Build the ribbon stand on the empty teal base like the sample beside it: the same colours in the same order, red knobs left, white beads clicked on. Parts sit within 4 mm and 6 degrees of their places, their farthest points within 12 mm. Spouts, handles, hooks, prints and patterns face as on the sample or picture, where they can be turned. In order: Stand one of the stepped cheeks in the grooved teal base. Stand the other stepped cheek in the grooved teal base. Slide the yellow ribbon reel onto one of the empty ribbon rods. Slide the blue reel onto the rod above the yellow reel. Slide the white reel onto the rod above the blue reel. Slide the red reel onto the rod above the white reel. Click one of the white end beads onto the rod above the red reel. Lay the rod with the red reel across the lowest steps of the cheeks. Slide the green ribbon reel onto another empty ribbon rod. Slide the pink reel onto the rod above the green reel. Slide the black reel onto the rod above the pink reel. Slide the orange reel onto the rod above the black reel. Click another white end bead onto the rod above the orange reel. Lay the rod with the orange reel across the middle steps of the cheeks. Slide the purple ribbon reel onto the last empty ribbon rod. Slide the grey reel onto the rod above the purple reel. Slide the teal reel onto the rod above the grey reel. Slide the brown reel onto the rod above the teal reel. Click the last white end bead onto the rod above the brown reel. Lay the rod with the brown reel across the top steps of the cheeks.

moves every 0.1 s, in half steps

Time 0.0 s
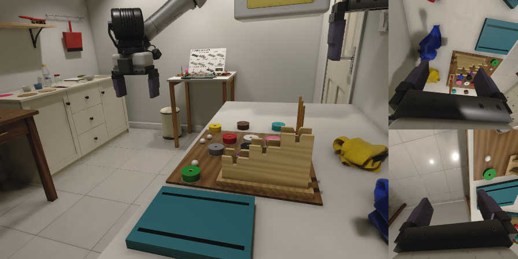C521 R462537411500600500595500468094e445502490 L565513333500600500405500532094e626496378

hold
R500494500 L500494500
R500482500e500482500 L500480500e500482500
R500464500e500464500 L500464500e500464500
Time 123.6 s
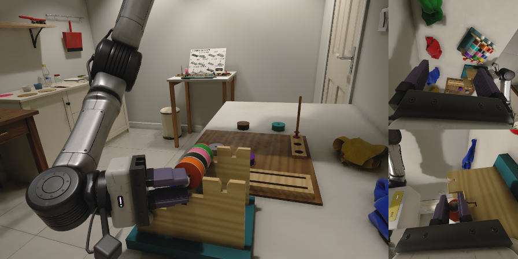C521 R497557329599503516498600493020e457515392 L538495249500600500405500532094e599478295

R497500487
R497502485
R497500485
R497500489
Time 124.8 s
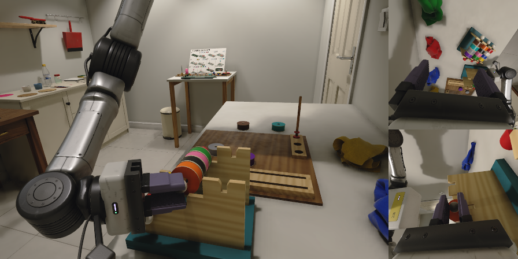C521 R496557326599503516498600493020e458514389 L538495249500600500405500532094e599478295

R498498495
R497498492
hold
hold
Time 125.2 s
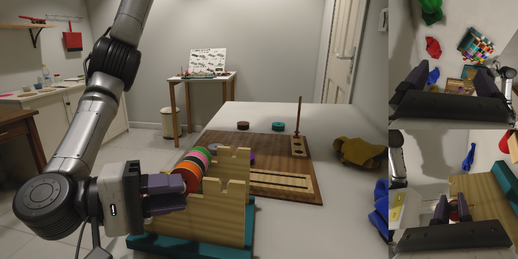C521 R496557325599503516498600493020e458514387 L538495249500600500405500532094e599478295

R500500504
R501502507
R502502505
hold
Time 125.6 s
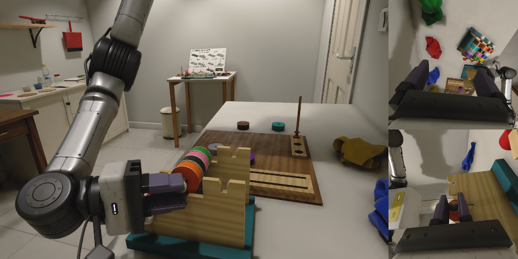C521 R496557326599503516498600493020e458514388 L538495249500600500405500532094e599478295

hold
hold
hold
R500510500505500498500
R500520500511500497500
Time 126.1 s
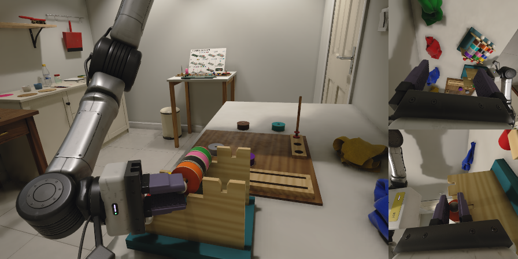C521 R496558326599503516498600494020e458514388 L538495249500600500405500532094e599478295

R502528501511500497500
R500530500508500497500
R500528500
R500524500502500501500
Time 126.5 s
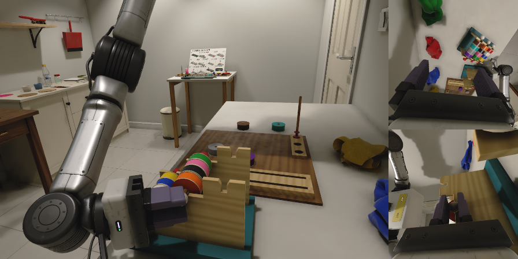C521 R496564326599499516501600500020e462514382 L538495249500600500405500532094e599478295

R500518500
R500512500500500500512
R500506500
hold
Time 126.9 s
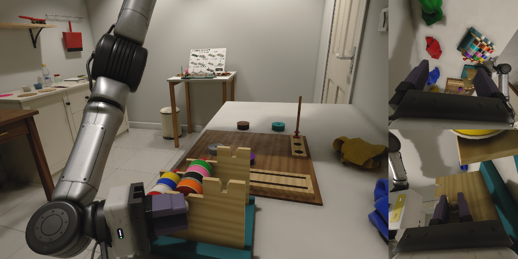C521 R496567326599500516500600500026e463513378 L538495249500600500405500532094e599478295

hold
R500500500
hold
hold
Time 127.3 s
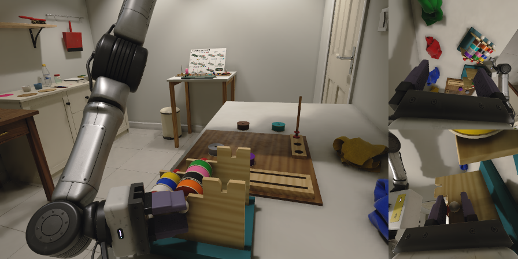C521 R496567326599500516500600500032e463513378 L538495249500600500405500532094e599478295

hold
hold
hold
hold
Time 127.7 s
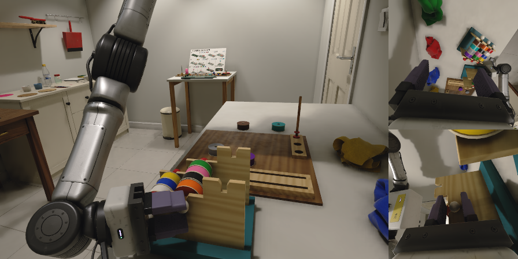C521 R496567326599500516500600500032e463513378 L538495249500600500405500532094e599478295

R483500498
R467498494499500502532
R461482493495498504500
R465464493492496507500
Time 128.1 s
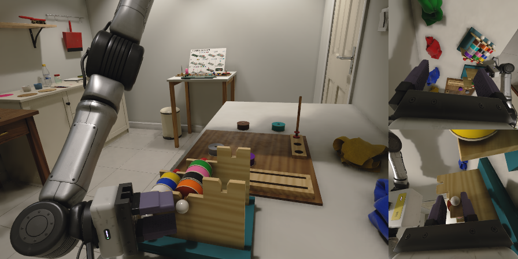C521 R491565325599501517499600499032e461512377 L538495249500600500405500532094e599478295

R478444500487492511500
R490424502482490513500
R501418512478490516500
R513422527476488517500
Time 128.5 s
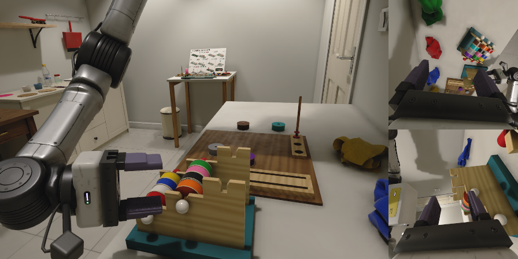C521 R488551325596514522489598486064e451511389 L538495249500600500405500532094e599478295

R527436548473486518500
R540456566470486518500
R549474579471486517500
R555490589472486515500
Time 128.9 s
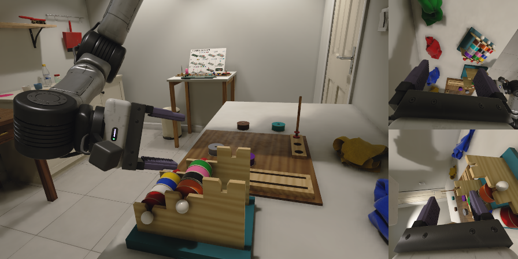C521 R496541338591532527478591464064e444510405 L538495249500600500405500532094e599478295

R558500593472486515500
R560502594472486515500
R560502594471486512500
R558504593471486512500
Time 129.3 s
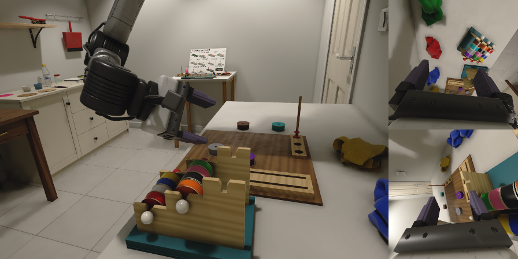C521 R509541358583548527474578443064e442509422 L538495249500600500405500532094e599478295

R556504592472488510500
R556502592472488510500
R558502593472486510500
R559502591470486509500e518490570
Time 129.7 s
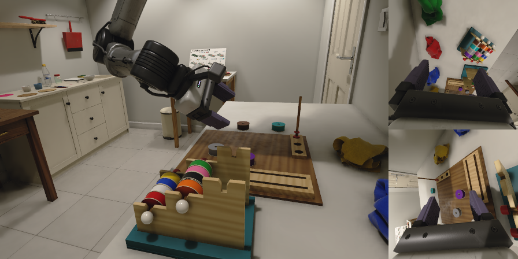C521 R521541378576560523474562426064e443506437 L538495249500600500405500532094e599478295

R557508590470488509500
R556514588469486509500
R549528579467486508500
R541544564467486508500
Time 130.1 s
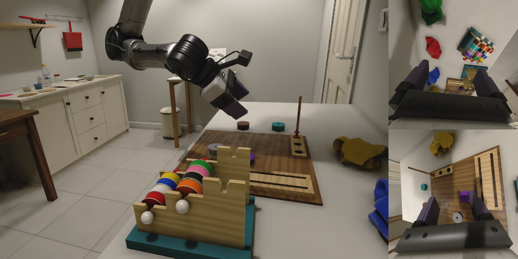C521 R533545397570570515479540411064e448503452 L538495249500600500405500532094e599479295

R531562550467486508500
R523582534465486507500
R512596520466486505500
R505602507469486504500e513510493
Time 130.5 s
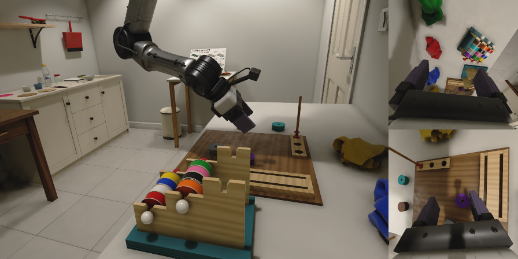C521 R538561405566575504488516402064e452502458 L538495249500600500405500532094e599479295

R501590498473490504500e507514486
R497564496480494503500e506512488
R498536499490496502500e505508494
R498516499
